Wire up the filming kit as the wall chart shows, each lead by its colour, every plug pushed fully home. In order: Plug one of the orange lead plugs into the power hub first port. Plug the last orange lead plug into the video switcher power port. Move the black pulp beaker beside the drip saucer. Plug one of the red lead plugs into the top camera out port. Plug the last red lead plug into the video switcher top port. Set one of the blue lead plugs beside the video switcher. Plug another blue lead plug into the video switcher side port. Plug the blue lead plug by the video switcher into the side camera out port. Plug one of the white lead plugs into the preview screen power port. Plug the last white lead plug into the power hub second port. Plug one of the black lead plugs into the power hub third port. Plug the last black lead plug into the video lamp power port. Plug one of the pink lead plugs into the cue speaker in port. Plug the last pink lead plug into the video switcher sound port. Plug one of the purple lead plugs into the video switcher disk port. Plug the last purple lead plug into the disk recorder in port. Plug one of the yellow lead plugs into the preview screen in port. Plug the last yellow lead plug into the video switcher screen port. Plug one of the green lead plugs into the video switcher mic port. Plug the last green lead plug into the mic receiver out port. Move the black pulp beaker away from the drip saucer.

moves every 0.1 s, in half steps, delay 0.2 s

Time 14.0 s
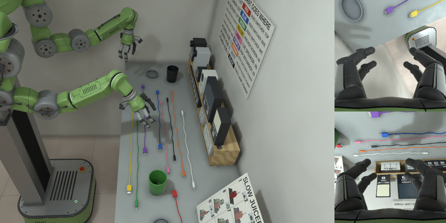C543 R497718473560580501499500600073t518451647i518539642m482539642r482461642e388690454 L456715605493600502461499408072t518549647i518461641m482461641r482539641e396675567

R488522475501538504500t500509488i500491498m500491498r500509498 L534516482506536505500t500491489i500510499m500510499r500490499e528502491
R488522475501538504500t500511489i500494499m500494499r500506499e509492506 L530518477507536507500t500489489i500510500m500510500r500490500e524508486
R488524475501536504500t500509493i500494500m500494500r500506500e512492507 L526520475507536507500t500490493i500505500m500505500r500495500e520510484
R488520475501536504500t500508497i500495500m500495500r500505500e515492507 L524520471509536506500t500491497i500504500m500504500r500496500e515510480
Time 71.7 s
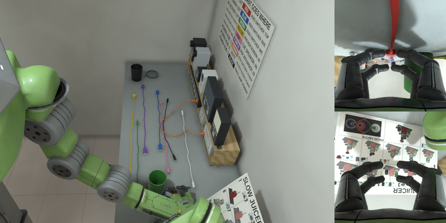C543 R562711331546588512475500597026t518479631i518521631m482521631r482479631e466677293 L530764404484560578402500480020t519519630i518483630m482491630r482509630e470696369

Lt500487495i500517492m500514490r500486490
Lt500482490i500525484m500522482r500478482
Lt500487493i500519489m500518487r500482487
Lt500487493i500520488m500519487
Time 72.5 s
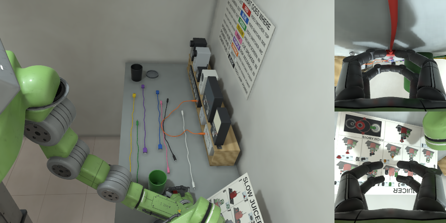C543 R562711331546588512475500597026t518479631i518521631m482521631r482479631e466677293 L530764404484560578402500480014t518515630i518485630m482495629r482505629e470696369

L497496499t501493496i500512494m500510494r500491494
R498496494500504500500 L499488498t500494497i500511495m500509495r500492495
R499494484500510500500 L499474496497500499500i500510495m500508495
R500488468500518500500 L503452493496502498500
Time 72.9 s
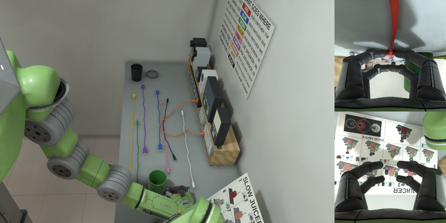C543 R562711331546588512475500597026t518479631i518521631m482521631r482479631e466677293 L530764404484560578402500480014t519515630i518485630m482495629r482505629e470696369

R501484456500526500500e505504497 L507432495497506499500t500494497m500508495r500492496
R501480448500532500500e507506495 L514416500496512501500m500509495r500492495
R502480443500534500500 L519408506496518501500t500492496i500512494m500511494r500490494e478496507
R505478441499536498500 L514414520494520499500t500491495i500514492m500512492r500488492
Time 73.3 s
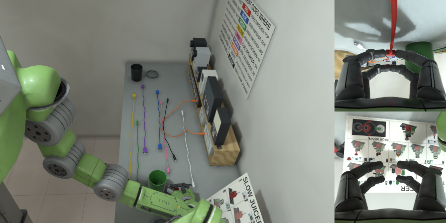C543 R563709325546588506487500599026t518479631i518521631m482521631r482479631e466677292 L531755403487562577402500482014t518516630i518485630m482494630r482505629e467695369

R504480442498536501500 L498430533493520500500t500490494i500516491m500514490r500486491
R504476442500536500500e511492495 L479458536490512500500t500489494i500517490m500515490r500485490
R501478441500536500500e514498495 L464488532490504500500t500488493i500519488m500517488r500483488
R500480444499536498500 L467502523493498500500
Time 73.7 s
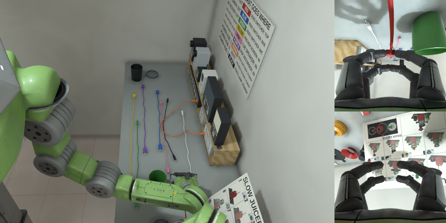C543 R564705313547588494513500599026t518479631i518521631m482521631r482479631e467676291 L534738407498566575400500497014t518515630i518485630m482494629r482505629e459694372

R502480446497534499500 L479504512496496501500t500492495i500514492m500512492r500488492
R502484453498528501500 Lt500495498i500509496m500507496r500493497
R501486463500522500500 L496500501
R499490474500516500500 Lr500493496
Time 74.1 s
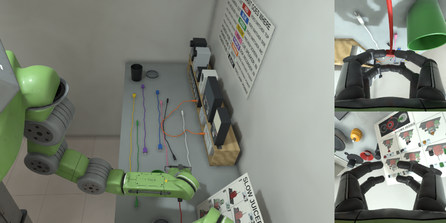C543 R565701300544588482538500592026t518479631i518521631m482521631r482479631e469675290 L528737411499571570400500498014t518515630i518485630m482494629r482505629e453696375

R497492485500510500500 L497498499
hold
hold
hold
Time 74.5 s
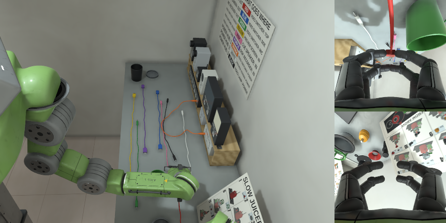C543 R565699294541588477549500587026t518479631i518521631m482521631r482479631e471673289 L528737412498571571400500497015t518516630i518485630m482494630r482505629e452696375

hold
R499500498 B500501500
B500505499
R497498499 B500512498
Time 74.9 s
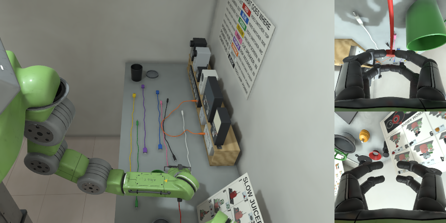C543 R565699294541588477550500587026t518479631i518521631m482521631r482479631e471673289 L528737412498571571400500497015t518516630i518485630m482494630r482505629e452696375

B500519496
B500525495
B500531494
B500537493
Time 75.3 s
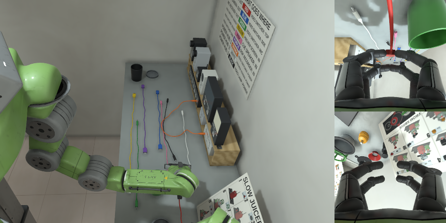C543 R564699297541588477550499586026t518479631i518521631m482521631r482479631e470673293 L529737415499571571400500498015t518516630i518485630m482494630r482505629e452696379

B500542492
B500546491
B500551490
B500555490
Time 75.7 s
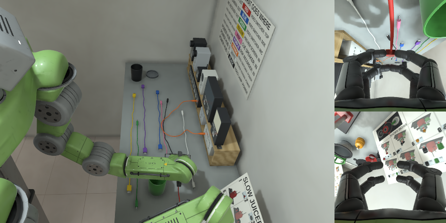C543 R562699313540588476552500585026t518479631i518521631m482521631r482479631e468673311 L529737432500571571400500500015t518516630i518485630m482494630r482505629e452696398

B500559489
B500562488
B500565487
B500567487
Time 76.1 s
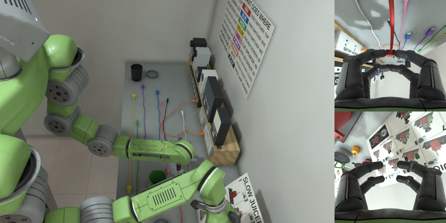C543 R560699330539588475555500584026t518479631i518521631m482521631r482479631e466673328 L531737450502571571400500503015t518516630i518485630m482494630r482505629e453696415

B500568487
B500568488
B501568487
B501567487
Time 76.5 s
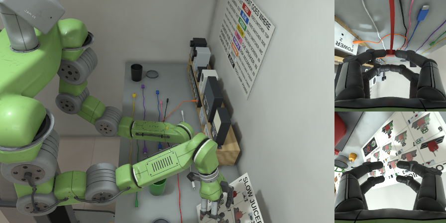C543 R558699356538588473558500581026t518479631i518521631m482521631r482479631e464673361 L534737477505571570400500507015t518516630i518485630m482494630r482505629e455696448

B500566487
B500564488
B500562488
B500559489
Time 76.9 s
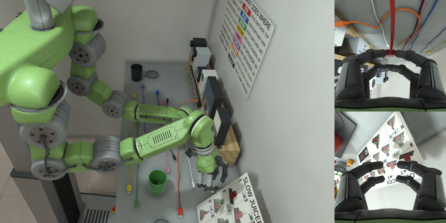C543 R558699376537588472561500579026t518479631i518521631m482521631r482479631e464673381 L537737497508571570401500511015t518516630i518485630m482494630r482505629e457696468

B500555490
B500551490
B500546491
B500541492
